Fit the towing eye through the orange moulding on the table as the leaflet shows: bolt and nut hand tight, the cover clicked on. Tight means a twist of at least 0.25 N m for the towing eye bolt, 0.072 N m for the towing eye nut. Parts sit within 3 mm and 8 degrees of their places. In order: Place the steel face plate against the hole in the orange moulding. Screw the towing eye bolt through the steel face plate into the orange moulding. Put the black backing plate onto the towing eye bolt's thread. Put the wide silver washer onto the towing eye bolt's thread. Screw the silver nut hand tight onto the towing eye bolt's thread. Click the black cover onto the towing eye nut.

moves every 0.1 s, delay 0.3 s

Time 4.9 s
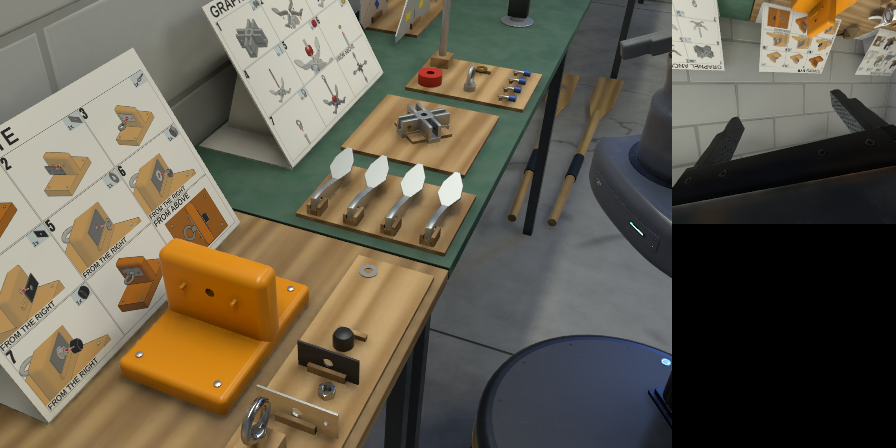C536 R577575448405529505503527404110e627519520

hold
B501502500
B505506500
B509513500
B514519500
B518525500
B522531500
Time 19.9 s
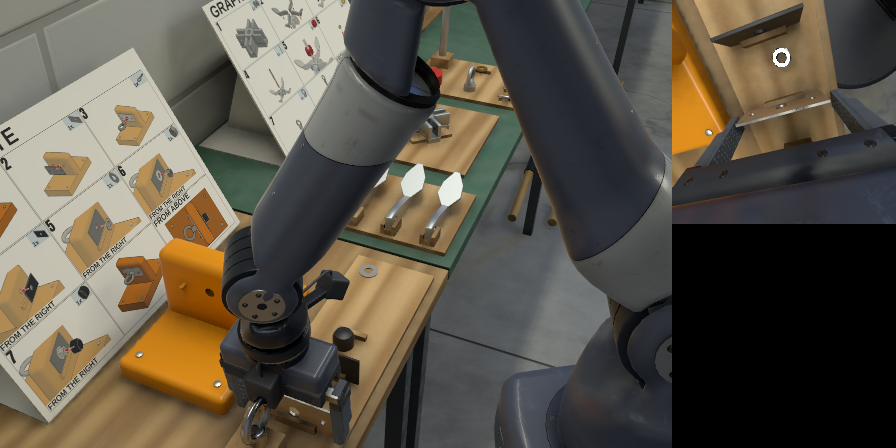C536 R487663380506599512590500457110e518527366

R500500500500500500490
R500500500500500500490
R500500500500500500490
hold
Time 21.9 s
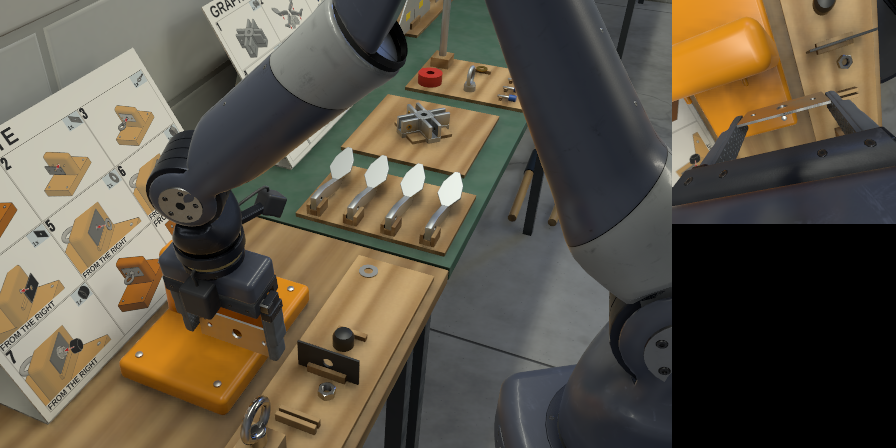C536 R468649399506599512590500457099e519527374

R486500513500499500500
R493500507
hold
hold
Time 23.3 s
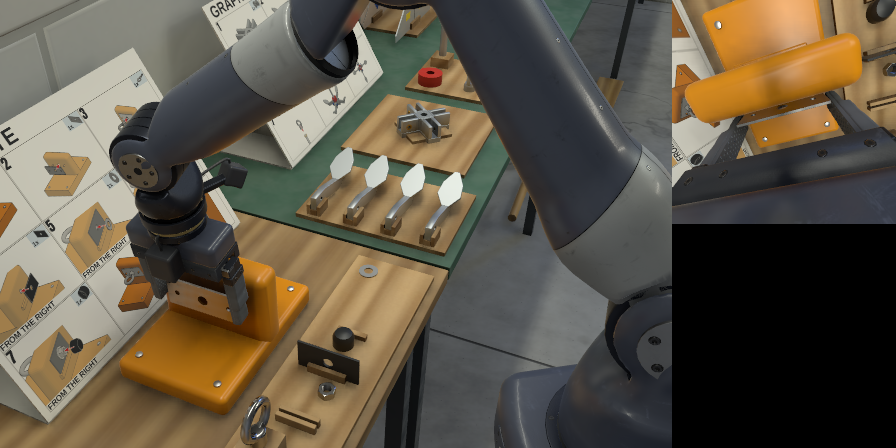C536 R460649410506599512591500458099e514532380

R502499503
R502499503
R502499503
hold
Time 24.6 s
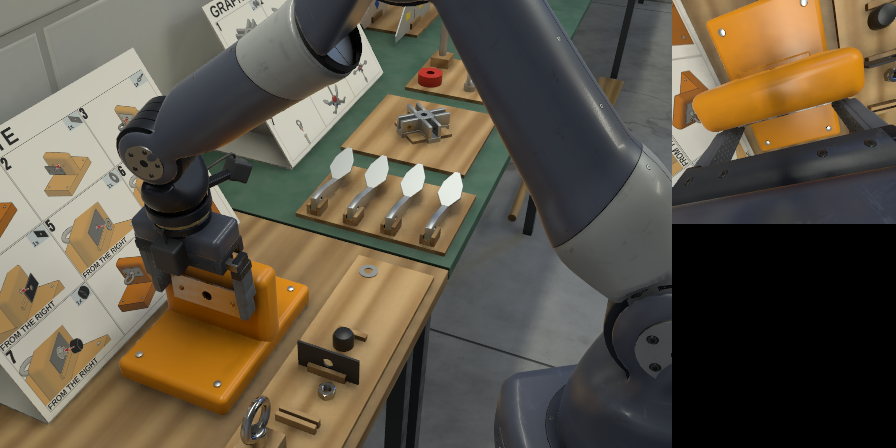C536 R460649412505599511591500458110e515532381

R499489495
R497479490501499500500
R497480484501492500500
R499487480501485500460
R501490478501482501460
R504491478501481501460
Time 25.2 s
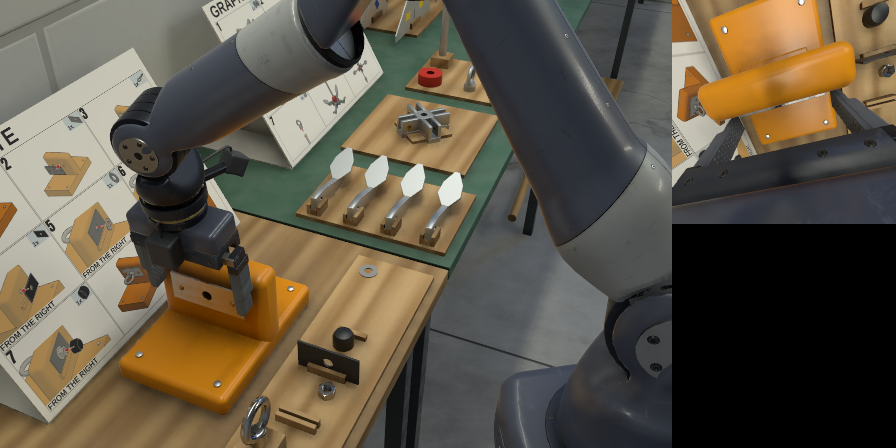C536 R459643409505599512591501460110e517529378

R506493478501481501463
R507494479501481501500
R509495479501481500500
R510495479501481500500
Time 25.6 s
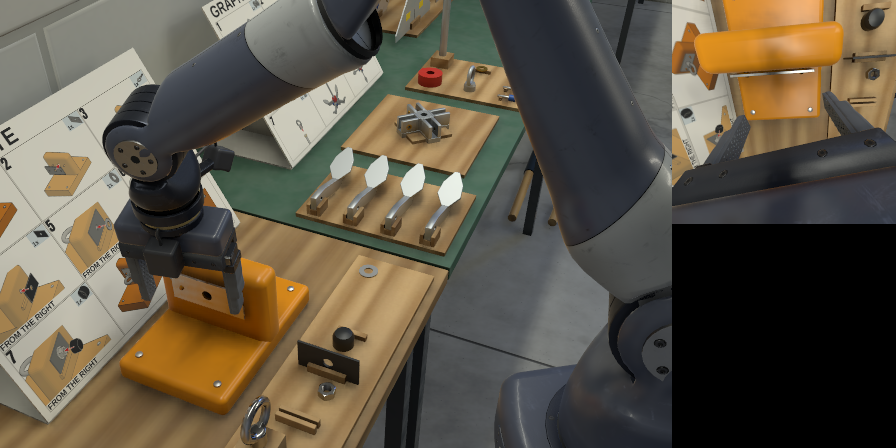C536 R460639400500599514599502486084e522525371

R511496479501481501500
R511497479501482501500
R512497480501482500500
R512497480501481500500
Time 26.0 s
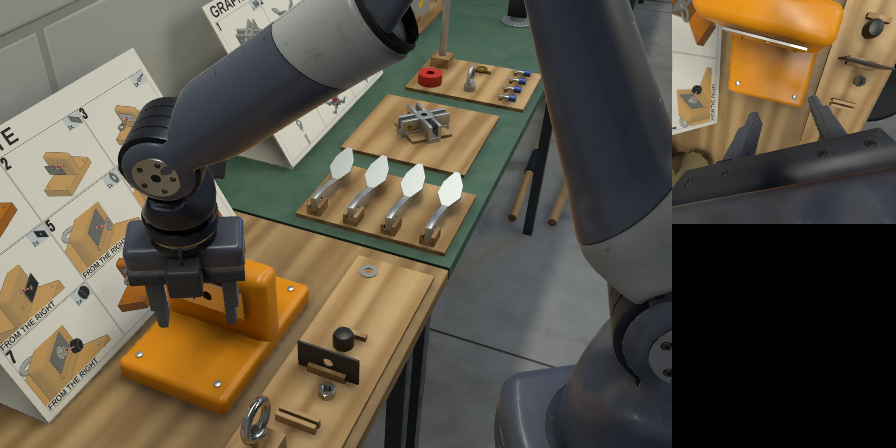C536 R463637390495599516599502516061e528520366

R513498480501481500500
R513498480501481501500
R513498480501481501500
R513499481501481500500
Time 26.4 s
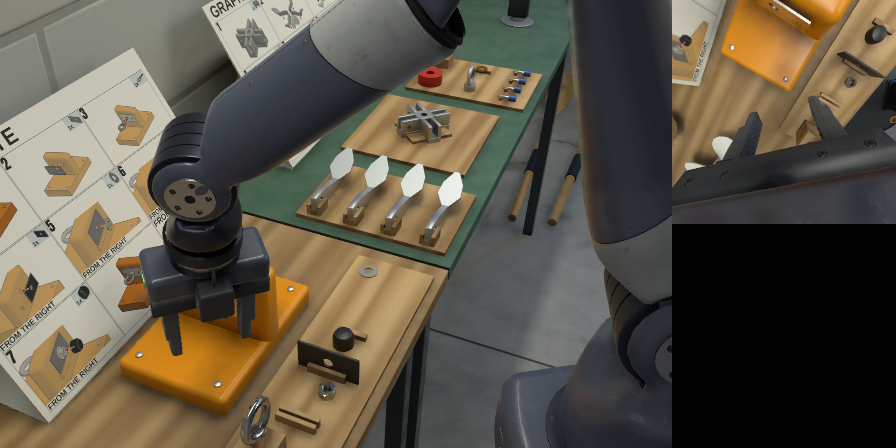C536 R468636381490598516590502543061e534517362

R513499481501481500500
R514499481501481501500
R513499482501482501500
R511499484501482500500
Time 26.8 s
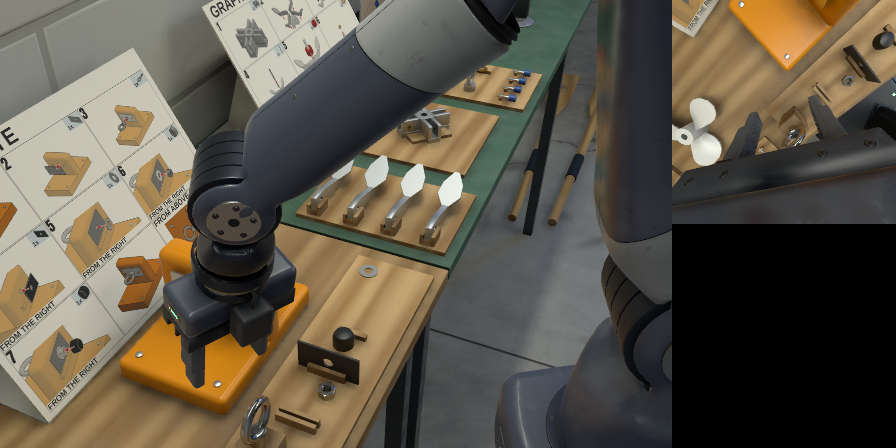C536 R474635372485598514574502567061e540514359

R509500488501483500500
R506500492501485500500
R504500496500491500500
hold
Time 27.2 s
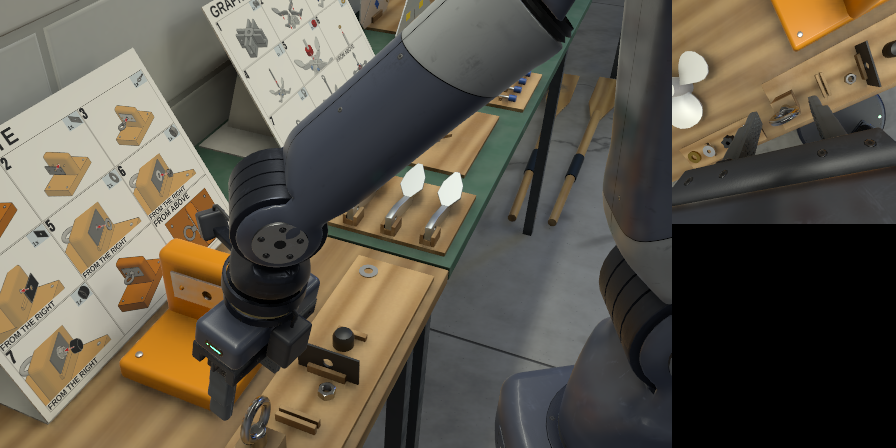C536 R479635365481597511552501585061e546513357

hold
R500500500500500500500
R500501500
R499508500
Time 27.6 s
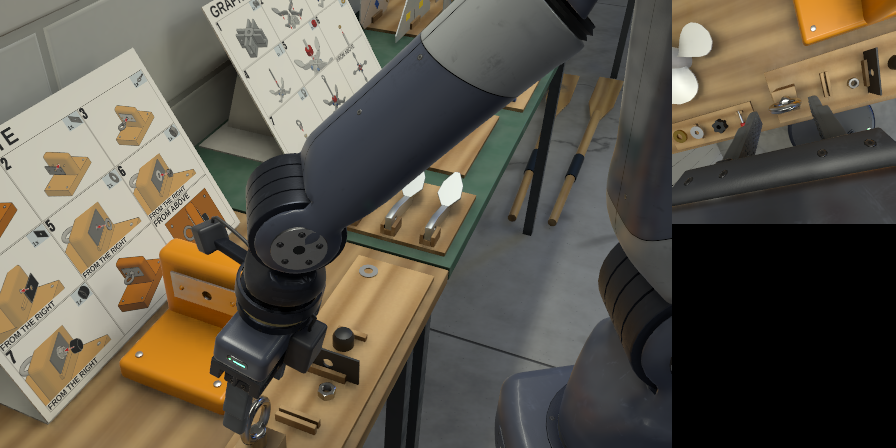C536 R480635363479597509543500591061e547512357

R499515500500501500500
R499517500
R499515500500501500500
R499511501500501500500
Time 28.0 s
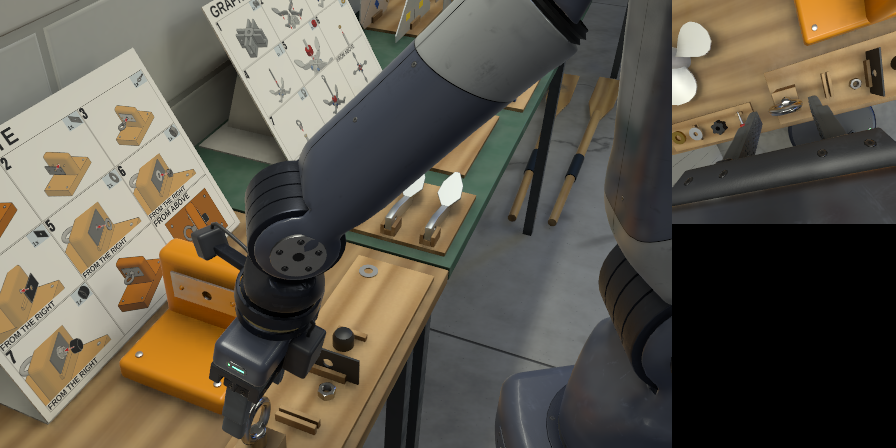C536 R480639363479597509543500590061e543514357

R500507501500501500500
hold
hold
hold
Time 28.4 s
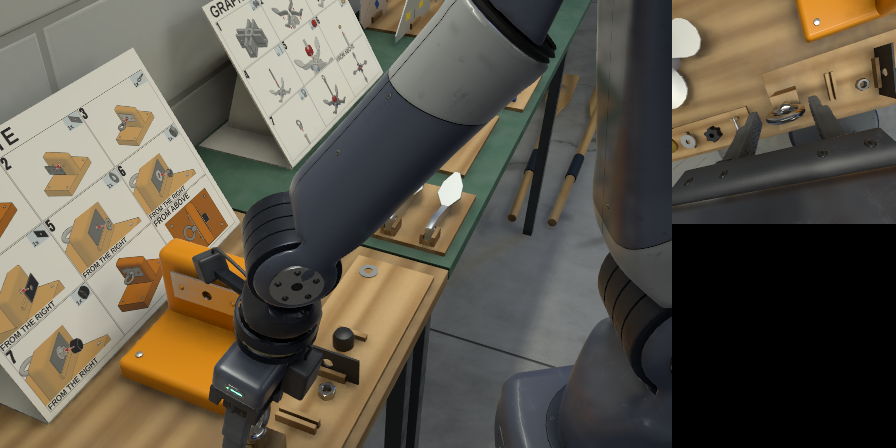C536 R479644363480597510544500590061e538515357

R500500500500500500460
R500500500500500500460
R500500500500500500460
R501500501500500500460
R501500501500500500490
R501500501500500500490
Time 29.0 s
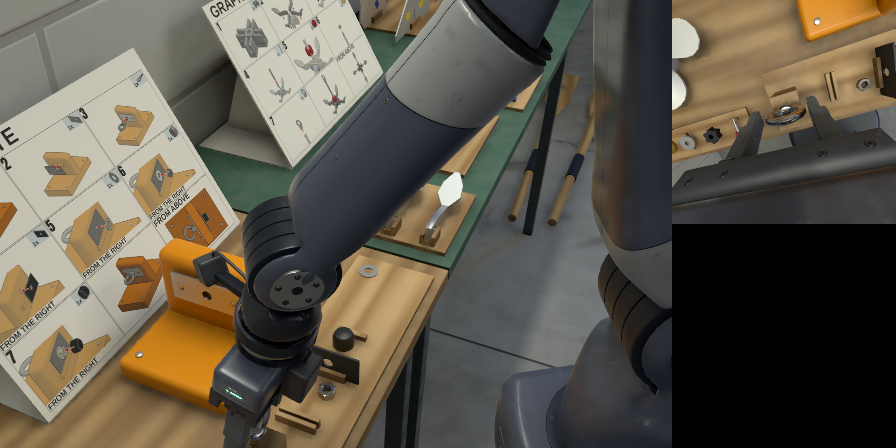C536 R479644363480597510544500590048e537516357

R500500500500500500490
hold
hold
hold
hold
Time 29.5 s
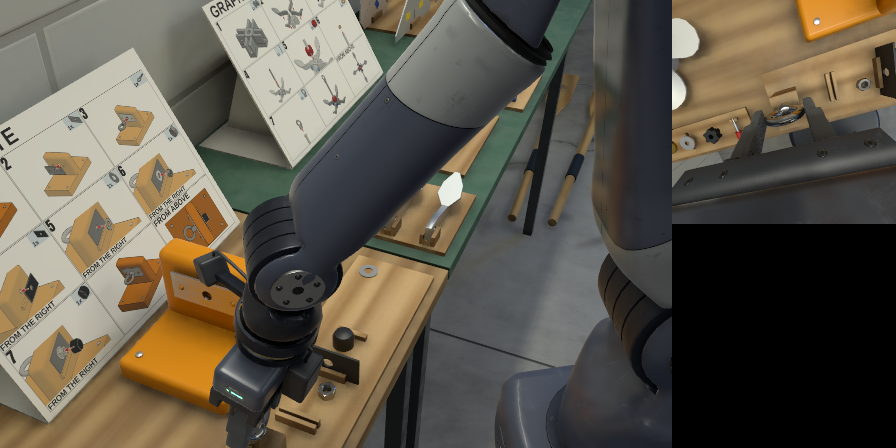C536 R479644363480597510544500590048e537516357

R500484500500493500500
R500468500500485500500
R501455500500482501500
R500453501501483500500
R494469505506488495500
R487490511512494491500
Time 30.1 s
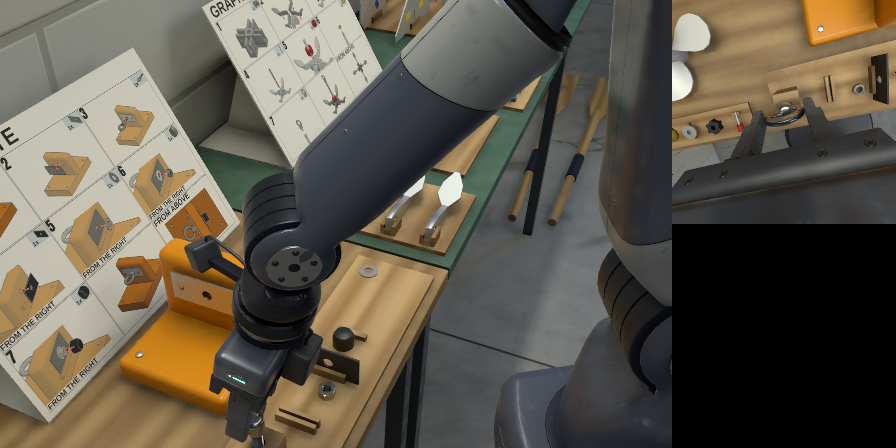C536 R479635363478597507531500595048e549512358

R484503513515497490500
R485507513515497490500
R487509513515497490500
R487511513515497490500
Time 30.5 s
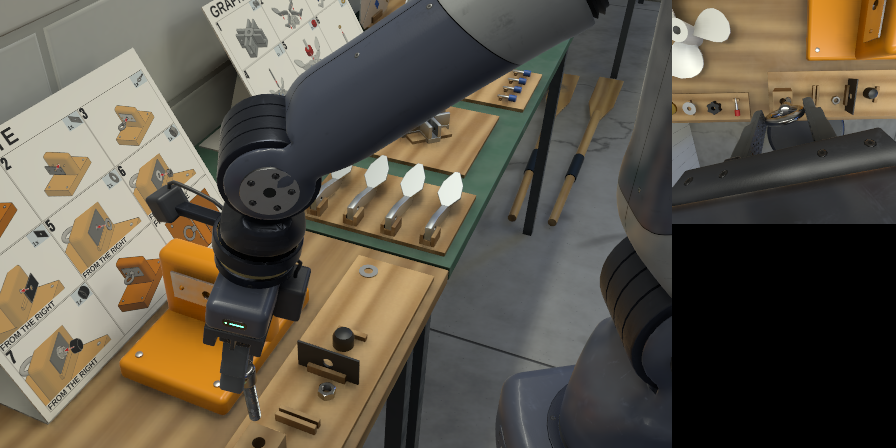C536 R476624366486598516515487598048e547512357

R488511512515497490500
R489511512514497490500
R489511512514497490500
R490511512515497490500
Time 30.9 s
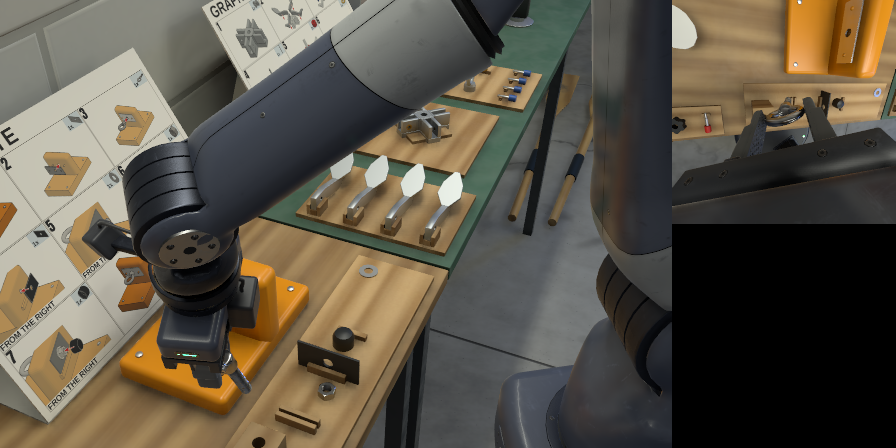C536 R470629371500593537506463593048e531518354

R490511511515497490500
R490511511515497490500
R490512512515496490500
R491511511514496490500
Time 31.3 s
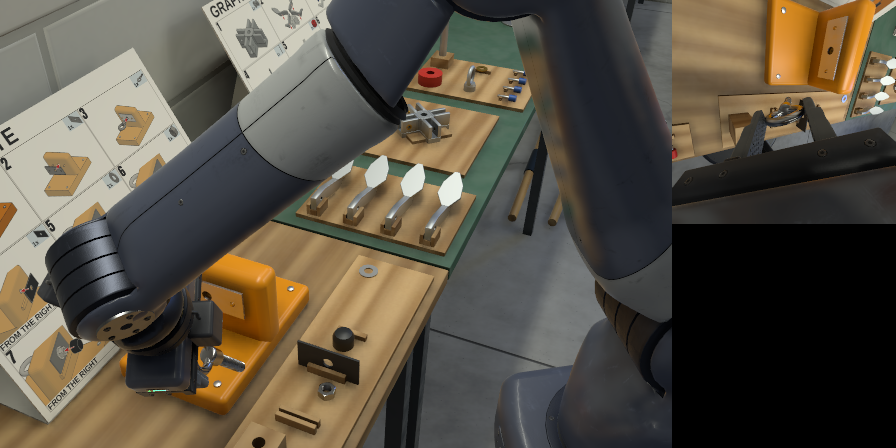C536 R465634376512582557495443582048e516528350

R491511511514497490500
R490511512515497490500
R490511512515497490500
R490510511515497490500
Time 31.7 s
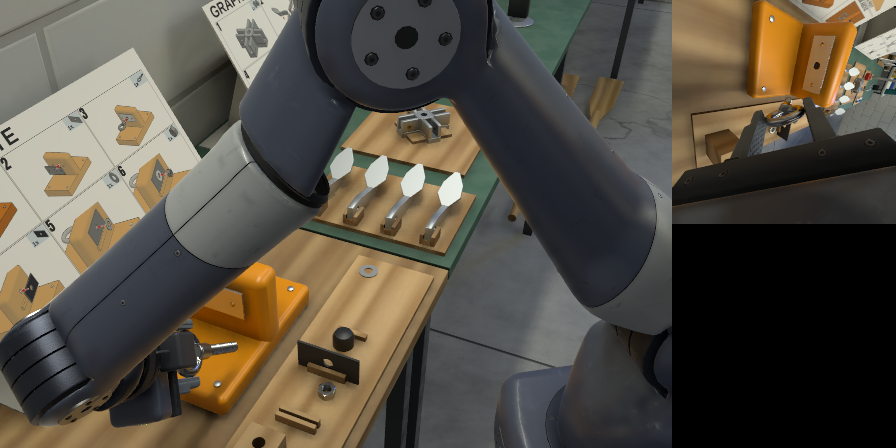C536 R460639381520565574481429568048e503540346

R490509511515497490500
R490509511515496490500
R491508511514496490500
R493506510514497490500
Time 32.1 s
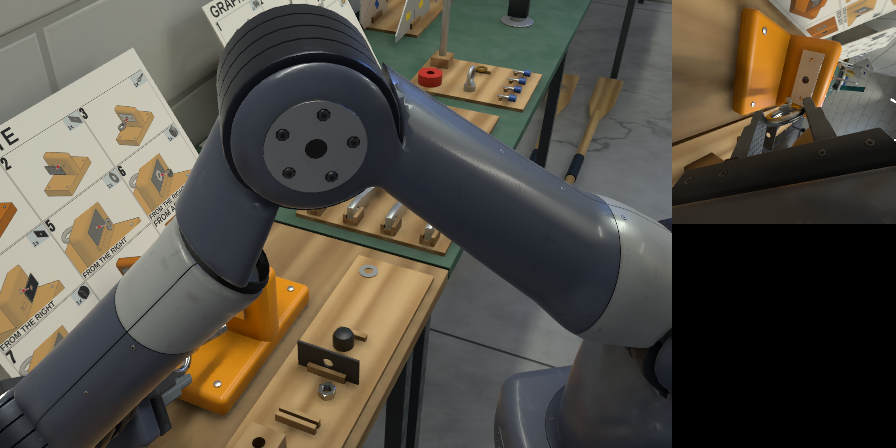C536 R455644386525542587466420549048e492555344

R494504508512498492500
R496502506508498495500
R498501504504498497500
R500500502502499499500
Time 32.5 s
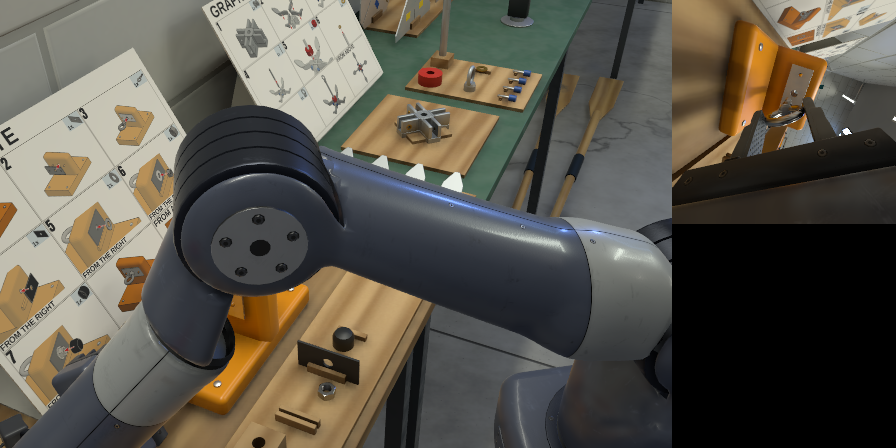C536 R452648391526519595452418530048e486569343

hold
R501499500
R501499501
R502499503
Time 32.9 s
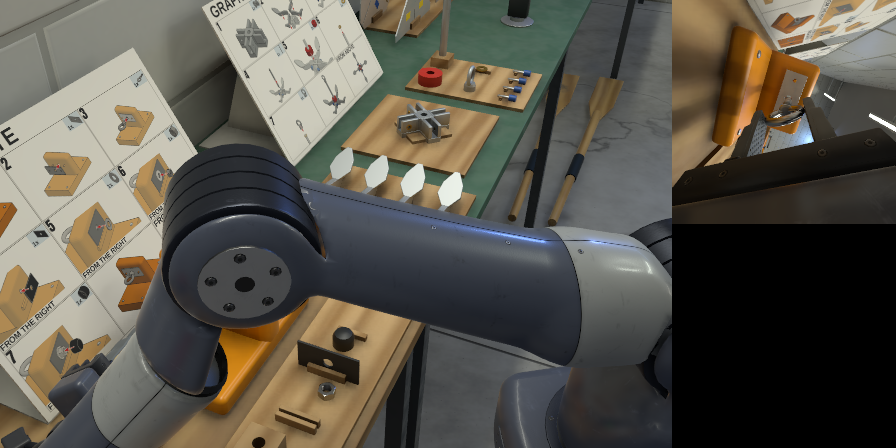C536 R451648392525513596448418524048e485572343

R503499506
R503499506
R503499505
R502499504
R502499504
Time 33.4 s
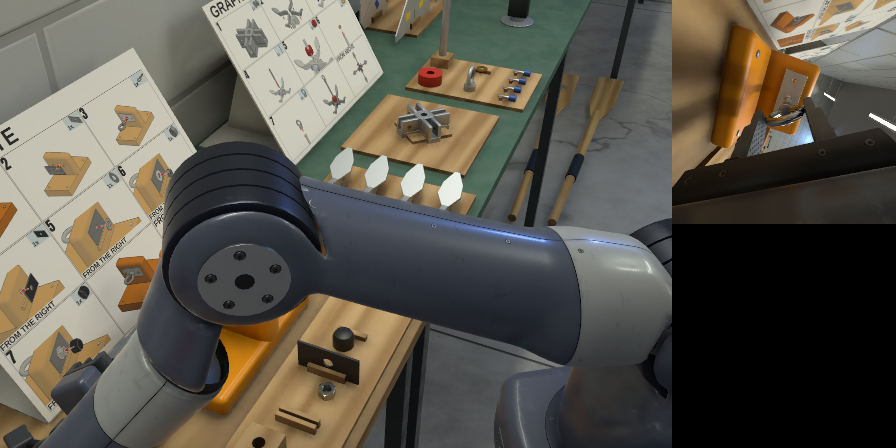C536 R451648393525513596448418524048e485571344

R502499504
R502499504
hold
hold
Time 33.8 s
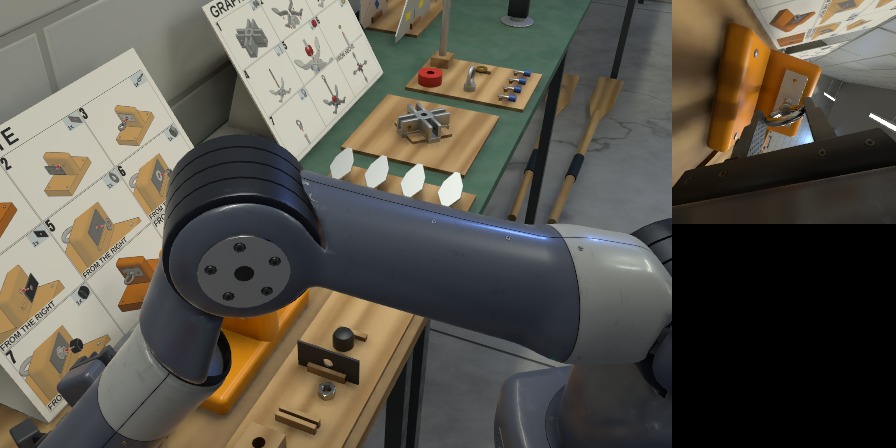C536 R452648395525513596448418524048e485571345

R501499500
hold
R501499501499500499500
R503499505496501493500
R505499509494500486500
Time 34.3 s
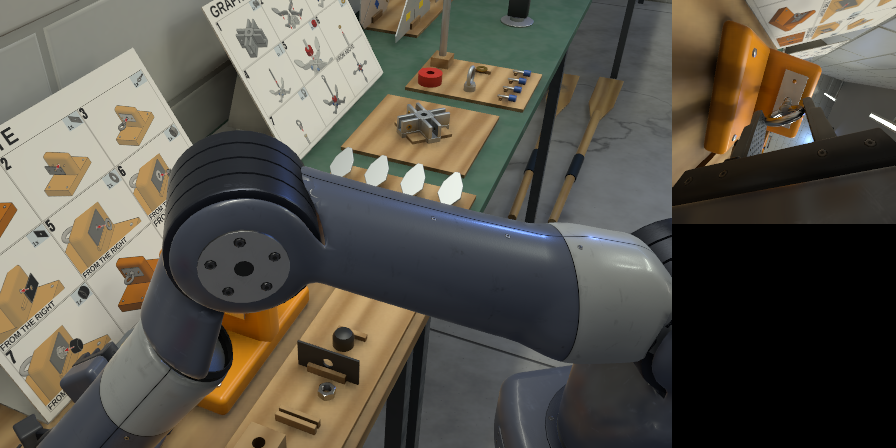C536 R452648396525513596448418524048e485570345

R506500511493500483500
R506500511492500483500
R505499509492500484500
R504499507492500482500
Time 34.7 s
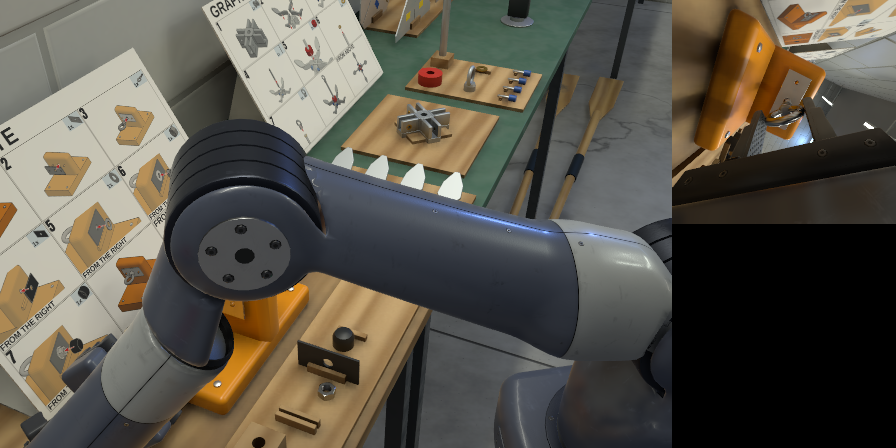C536 R454648399528516595435430531048e485569348

R503499504487500471500
R502500502481500458500
R502499500478500453500
R502499501479499454500
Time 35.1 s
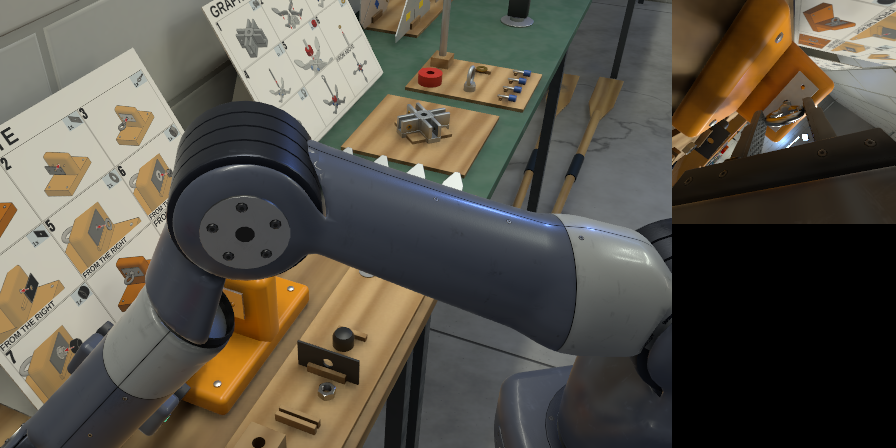C536 R455648402534521592417461540048e486568351

R503499503485499468500
R503499504492499482500
R503499504497499493500
R502500504501499501500
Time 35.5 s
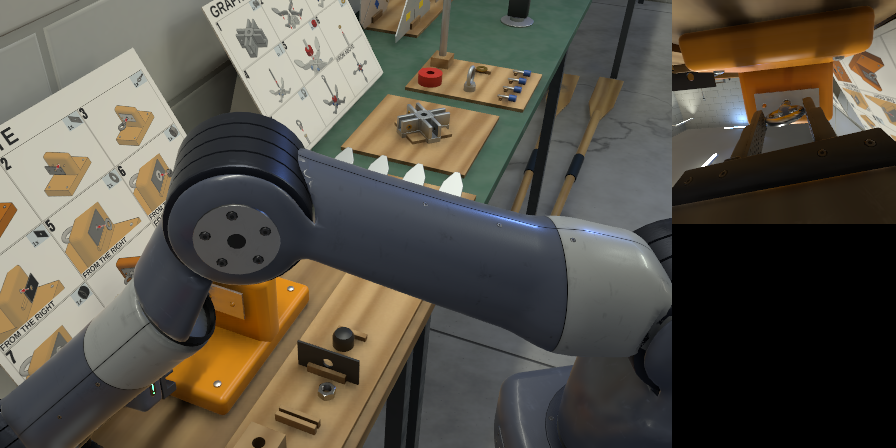C536 R456648402548521585414528542048e484572354

R501500504509500520500
R500500505518500540500
R500500505522500549500
R500499505523500550500
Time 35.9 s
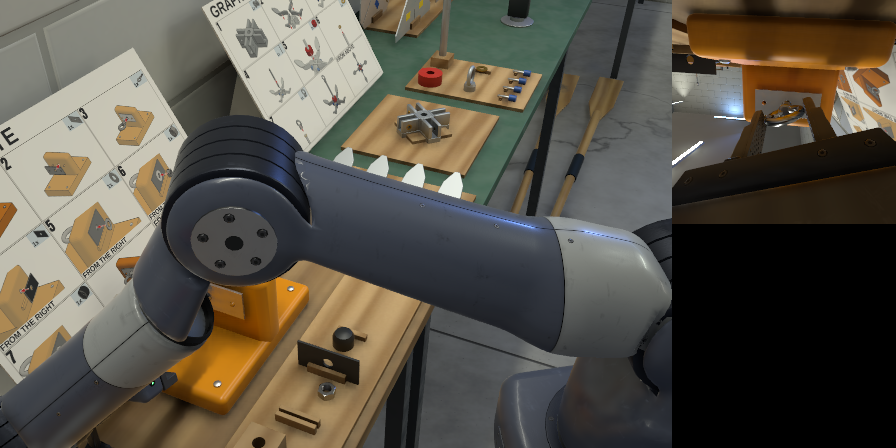C536 R456648402547521586412522542048e484571354

R500499505524500550500
R500499505521500546514
R501499504513499529513
hold
